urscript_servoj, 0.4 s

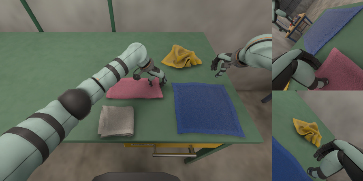R joints 54 79 -46 105 80 -70 64, 554 -343 934, 0 0 -100, 100 0 0, 28, tips 13 19 104, 18 60 105, 4 59 105. L joints 71 4 -36 47 92 -84 -28, 556 -99 842, 0 0 -100, 0 100 0, 33, tips 13 -17 104, 18 -62 105, 3 -62 105. Torso joints 227. Base. Head 0 45. Camera 149 -2 1342, 60 0 -80, 0 -100 0
servoj([0.9358, 1.3794, -0.7993, 1.8394, 1.3897, -1.2210, 1.1218]) # right
rq_move(167) # right
set_thumb([0.013, 0.019, 0.104]) # right
set_index([0.018, 0.060, 0.105]) # right
set_middle([0.004, 0.059, 0.105]) # right
servoj([1.2378, 0.0657, -0.6200, 0.8287, 1.6094, -1.4663, -0.4813]) # left
rq_move(152) # left
set_thumb([0.013, -0.017, 0.104]) # left
set_index([0.018, -0.062, 0.105]) # left
set_middle([0.003, -0.062, 0.105]) # left
set_torso([0.227])
set_base([0.000, 0.000, 0.0000])
set_head([0.0001, 0.7840])

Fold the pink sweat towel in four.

servoj([0.9363, 1.3779, -0.7996, 1.8367, 1.3901, -1.2206, 1.1199]) # right
set_index([0.018, 0.059, 0.106]) # right
servoj([1.2327, 0.0581, -0.6197, 0.8085, 1.6016, -1.4508, -0.5042]) # left
rq_move(155) # left
set_thumb([0.013, -0.019, 0.104]) # left
set_index([0.018, -0.059, 0.105]) # left
set_middle([0.003, -0.060, 0.105]) # left
set_base([0.000, 0.000, -0.0001])
set_head([0.0001, 0.7869])
